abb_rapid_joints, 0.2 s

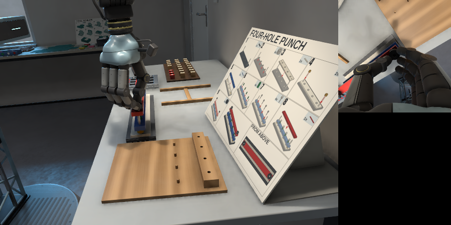R joints -25 56 -52 116 67 45 54, 623 -151 118, 1 0 -100, -56 -83 0, 12, tips 0 -19 175, 30 13 176, 0 16 177, -30 13 176. Torso joints 591. Base. Camera 768 -801 360, -7 91 -40, 100 4 -8
MoveAbsJ [-24.9,55.9,-51.6,116.0,67.4,44.6,54.5], vmax, fine, tool0;
g_MoveTo 12.4;
Set_thumb [0.0,-19.5,175.2];
Set_index [30.3,13.5,175.7];
Set_middle [0.0,16.2,177.0];
Set_ring [-30.3,13.2,176.4];
Set_torso [591.2];
Set_base [0.0,0.0,0.0];

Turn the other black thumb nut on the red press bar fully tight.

MoveAbsJ [-25.4,56.9,-52.6,115.7,68.2,45.8,62.9], vmax, fine, tool0;
g_MoveTo 0.1;
Set_thumb [0.0,-12.6,173.1];
Set_index [30.3,13.9,176.3];
Set_middle [0.0,14.3,176.3];
Set_ring [-30.3,13.6,176.3];
Set_base [-0.1,0.0,0.0];
